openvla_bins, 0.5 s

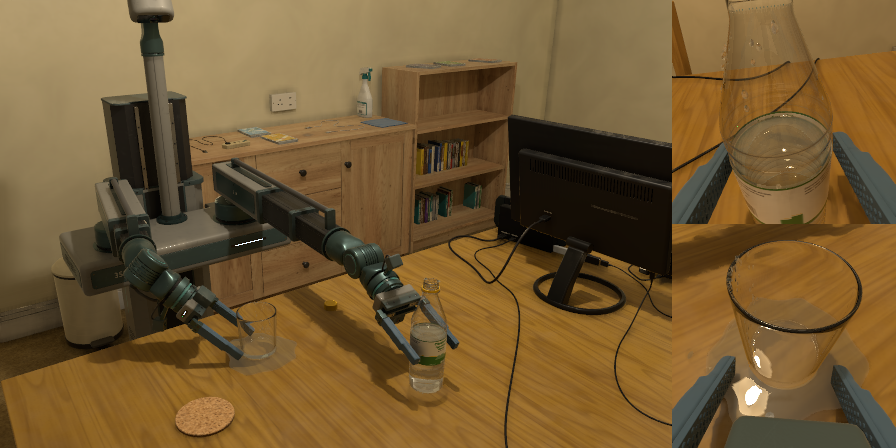R -190 238 1201, 77 62 14, -11 35 -93, 80. L 173 223 1054, 49 62 -61, -85 20 -49, 80. Camera 671, -1 -93 -36

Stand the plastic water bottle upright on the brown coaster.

84 127 133 128 128 128 255 129 128 127 128 128 128 218
